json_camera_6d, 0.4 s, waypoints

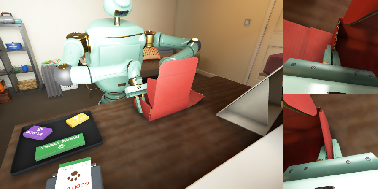R 4 74 703, 24 97 -1, -87 21 -44, 13. L 201 33 792, 30 95 -10, -87 22 -45, 3. Base. Camera 404, 0 -89 -45
{"right": {"position": [0.004, 0.074, 0.703], "rotation": [0.422, -0.119, -0.899, -0.873, 0.212, -0.438], "gripper": 0.013}, "left": {"position": [0.201, 0.033, 0.792], "rotation": [0.402, -0.224, -0.888, -0.865, 0.224, -0.448], "gripper": 0.003}, "base": [0.000, 0.000, 0.000]}

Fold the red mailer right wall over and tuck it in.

{"right": {"position": [0.004, 0.075, 0.701], "rotation": [0.431, -0.061, -0.900, -0.877, 0.208, -0.434], "gripper": 0.000}, "left": {"position": [0.202, 0.038, 0.794], "rotation": [0.395, -0.243, -0.886, -0.864, 0.229, -0.448], "gripper": 0.000}, "base": [0.000, 0.000, -0.001]}
